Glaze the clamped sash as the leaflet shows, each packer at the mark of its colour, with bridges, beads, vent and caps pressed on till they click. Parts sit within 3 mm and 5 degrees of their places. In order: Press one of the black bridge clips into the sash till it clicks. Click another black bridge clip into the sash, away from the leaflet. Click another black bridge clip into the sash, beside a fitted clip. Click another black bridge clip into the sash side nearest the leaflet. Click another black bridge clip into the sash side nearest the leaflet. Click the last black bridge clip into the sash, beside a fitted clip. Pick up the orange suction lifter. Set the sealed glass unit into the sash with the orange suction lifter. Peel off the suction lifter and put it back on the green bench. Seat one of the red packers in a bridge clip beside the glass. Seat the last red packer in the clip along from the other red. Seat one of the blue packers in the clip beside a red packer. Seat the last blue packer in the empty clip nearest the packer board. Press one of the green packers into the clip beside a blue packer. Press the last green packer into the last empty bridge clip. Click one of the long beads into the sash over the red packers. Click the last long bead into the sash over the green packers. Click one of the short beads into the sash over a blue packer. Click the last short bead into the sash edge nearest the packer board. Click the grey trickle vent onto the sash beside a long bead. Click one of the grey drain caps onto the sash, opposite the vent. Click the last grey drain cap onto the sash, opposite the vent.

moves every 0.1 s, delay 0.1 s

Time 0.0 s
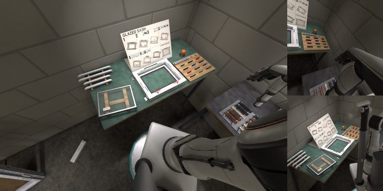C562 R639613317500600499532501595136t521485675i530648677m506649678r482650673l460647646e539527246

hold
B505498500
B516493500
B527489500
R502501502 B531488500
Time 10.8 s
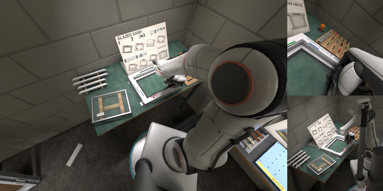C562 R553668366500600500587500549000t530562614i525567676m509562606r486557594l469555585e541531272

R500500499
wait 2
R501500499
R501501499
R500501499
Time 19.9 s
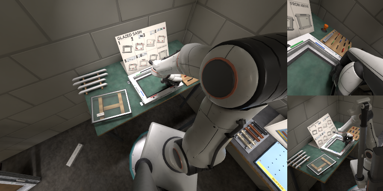C562 R547670368500600500587500550000t530563614i525567676m509562606r486557594l469555585e538532276

R496501501
R496502501
R495502501i500499500
R495502502i500501500
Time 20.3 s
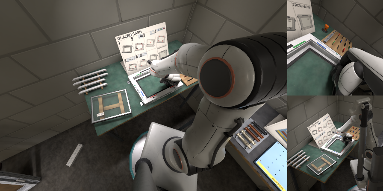C562 R545670369500600500587500549000t530563614i524569677m509562606r486557594l469555585e538532277

R495501502i500499500
R494500502
R493500501i500501500
R491501502
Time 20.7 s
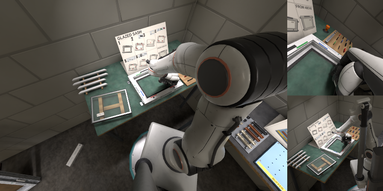C562 R543670370500600500587500549000t530563614i524568677m509562606r486557594l469555585e537533278

R491499502i500499500
R490500502i500499500
R490500502i500498500
R490499503
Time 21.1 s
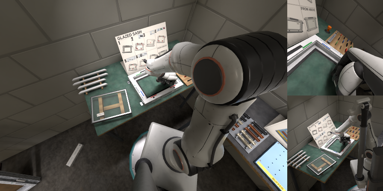C562 R539670371500600500587500549000t530563614i524569677m509562605r486557594l469555585e535533279

R490499503
R491500502i500501500
R493500501m500500501
Ri500500501
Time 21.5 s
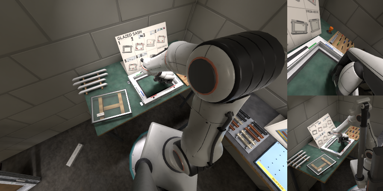C562 R534669372500600500587500549000t530563614i525567676m509562605r486557594l469555585e534534280

R500500500500500501500
hold
Ri500501500
R500500499
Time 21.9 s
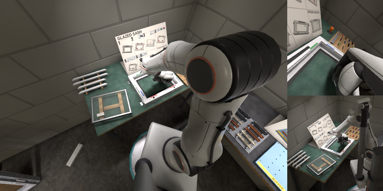C562 R534669373500600500587500549000t530563614i525566676m509562605r486557594l469555585e534534280

R497500499
R494500500
R492499501i499502501
R490498501
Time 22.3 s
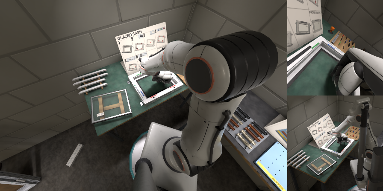C562 R531669373500600500587500549000t530562614i525565676m509562606r486557594l469555585e533535281

R489497501i499503501
R488493502
R492482501
R497473500
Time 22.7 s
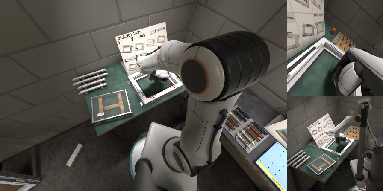C562 R526666374500600500587500549000t530563614i524568677m509562606r486557594l469555585e532534280

R500469499
R502472499
R502485499
R501495499
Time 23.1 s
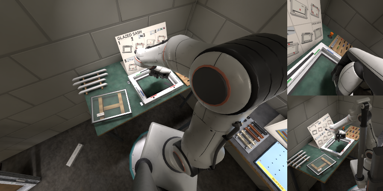C562 R526655374500600500587500549000t530563614i524568677m509562606r486557594l469555585e534532274

hold
hold
R515503497501500497500
R529507495503500494500
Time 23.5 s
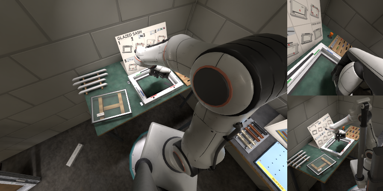C562 R529656374502600501587498549000t530563614i524568677m509562606r486557594l469555585e535532274

R536510493505500493500
R538512492505500492500
R534517493504500493500
R527521494504500494500
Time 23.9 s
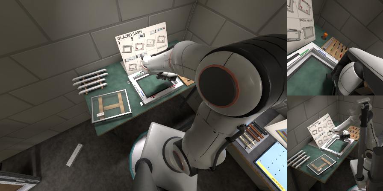C562 R544661371511599506586487550000t530563614i524568677m509562606r486557594l469555585e536532274

R517522496
R509520498
R504516498500501499500
R502510499
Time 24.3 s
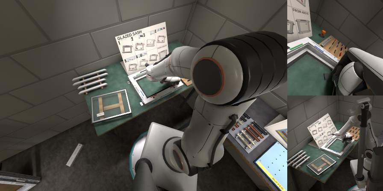C562 R549670370514599508586483549000t530563614i524568677m509562606r486557594l469555585e535534279

R501505499
hold
hold
R500501499
R498501499
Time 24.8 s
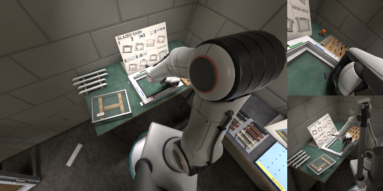C562 R549671371515599508586483549000t530563614i524568677m509562606r486557594l469555585e535534280

R497500500
R495500501i500499500
R493501501
R493501500
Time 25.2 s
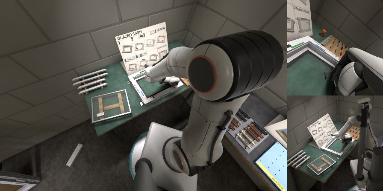C562 R547671371515599508586483549000t530563614i524568677m509562606r486557594l469555585e534534281

R493500500
R493500501
R493500501
R493500501
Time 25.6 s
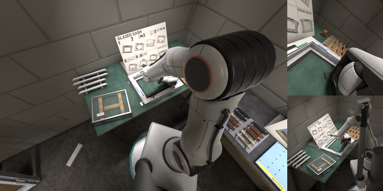C562 R544671372515598508586483549000t530563614i525567677m509562606r486557594l469555585e533535282

R494500501
R496500500
Ri500501500
Ri500502501
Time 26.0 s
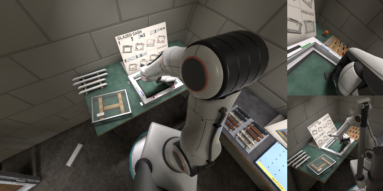C562 R542671372515598508586483549000t530563614i525567676m509562606r486557594l469555585e532535282

hold
R500500499i499504501
Ri499503501
R500501500i499503501
R498501500
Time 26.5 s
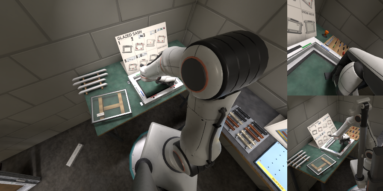C562 R541671372515599508586483549000t530563614i524567677m509562606r486557594l469555585e532535282

R495501499
R493502499
R493502499
R495501499
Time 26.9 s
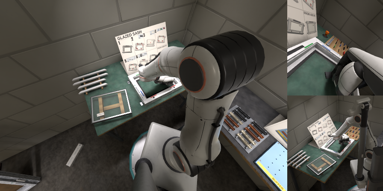C562 R538671372515598509586483549000t530563614i524571678m509562606r486557594l469555585e530536283

R497499499i500498499
R499496499
R501488499500499501500i500498499
R501478499500496501500i500499500
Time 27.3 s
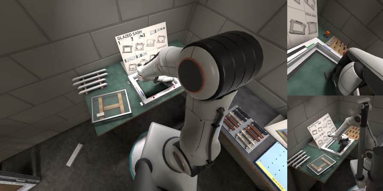C562 R538669372515599508585483549000t530563614i524568677m509562606r486557594l469555585e531535281

R501475500498489503500
R500479501496479505500
R501483502495471506500
R500484501494469506500
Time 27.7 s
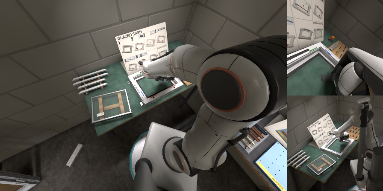C562 R537660373506600506568491573000t530563614i524568677m509562606r486557594l469555585e539530268

R499486501495473505500
R500488502496479504500
R500492502498487502500
hold
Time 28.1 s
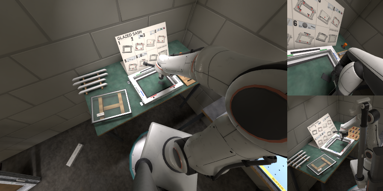C562 R536656373500600500542500591000t530563614i524568677m509562606r486557594l469555585e543528260

R500499499500499501500
R501499499
hold
hold
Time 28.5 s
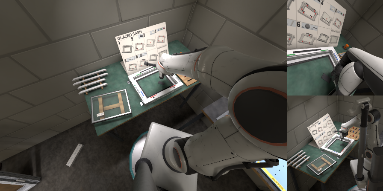C562 R536655373500600500541500591000t530563614i524568677m509562606r486557594l469555585e543528260

Rt500500503i499505501
Rt499498523i498519505
Rt496476553i496549506
Rt490437558i495564502l501500499
Rt493429536i499556497
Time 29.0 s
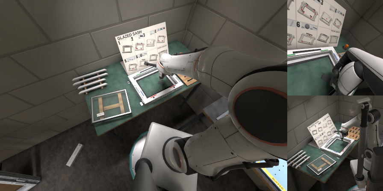C562 R536655373500600500541500591026t525539668i521612683m509562606r486557594l469555585e543528260

Rt497450509i501531495l501501500
Rt501477497i502515496
Ri500509497
Rt500495499i500506498
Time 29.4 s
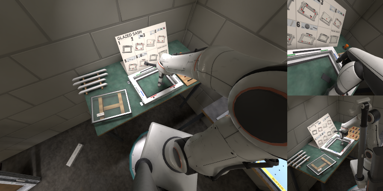C562 R536655373500600500541500591094t522486676i522642678m509562606r486557594l469556585e543528260

Ri500506498
Rt500502500i500501500
Rt500508502i500494501
Rt500513502i500488501
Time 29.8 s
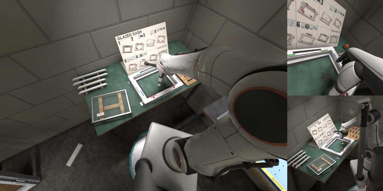C562 R536655373500600500541500591094t522487676i522643678m509562606r486557594l469556585e543528260

Rt500513501i500487500
Ri500490499
Ri500490499
Rt500503498i500488500
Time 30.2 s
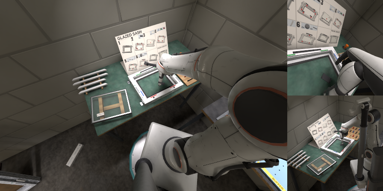C562 R536655373500600500541500591072t522501677i522627678m509562606r486557594l469556585e543528260

Rt500508499i500486500
Rt500512500i500487494
Rt499513500i500488487
Rt500512500i502488480
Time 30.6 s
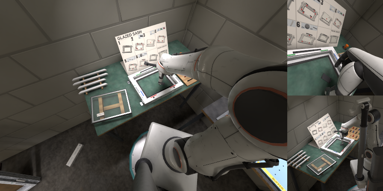C562 R536655373500600500541500591051t522512677i522608671m509562606r486557594l469556585e543528260

Rt500511496i502490485
Rt500510490i502490492
Rt501511481i500497498
Rt501508482i500496500
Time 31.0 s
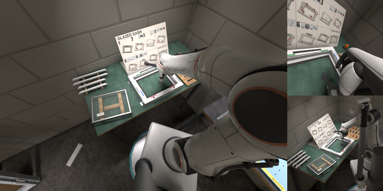C562 R536655373500600500541500591030t522527666i524596656m509562606r486557594l469556585e543528260

Rt501510488i500498500
Rt499501502m500500499
Rt500505502i501492497m500500497r500500498l501500498
Rt500499499i500499500m500501500r500499500l501500500
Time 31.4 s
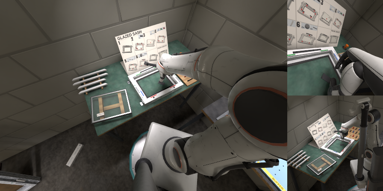C562 R536655373500600500541500591022t522534659i524593656m509562604r486557593l470556585e543528260

Rt501502496m500500501r500500501
Rr500500501l500500501
Rt501504499
Ri500501500
R501508499
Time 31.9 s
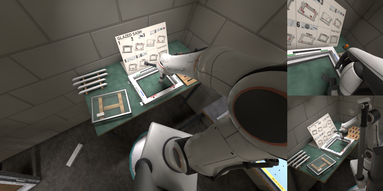C562 R536655373500600500541500591019t524537655i524594656m509562605r486557594l470556585e543528260

R502519499500501500500
R502526500
R502527500501501500500
R502527499501501500500
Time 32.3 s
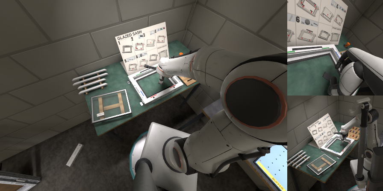C562 R536664373500600499542501591018t524539655i524594657m509562605r486557594l470556585e542529267

R501525499
R500521500
R501515499
R501509499
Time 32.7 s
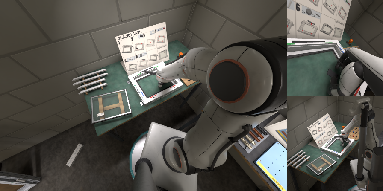C562 R537675373499600500543501590018t524539655i524594657m509562605r486557594l470556585e540532275

hold
hold
R500499499
hold
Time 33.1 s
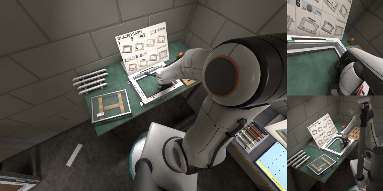C562 R537676373500600500543500590017t524539655i524594656m509562605r486557594l470556585e540532276

hold
hold
R501500499
hold
R501501499i500499500
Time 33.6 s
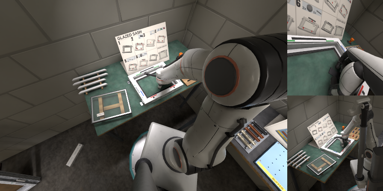C562 R537677373500600500543500590017t524539655i524594656m509562605r486557594l470556585e540532276

Rt501506500i501493500
Rt500511500i501489501
Rt500511500i501489501
Rt500508500i500495500
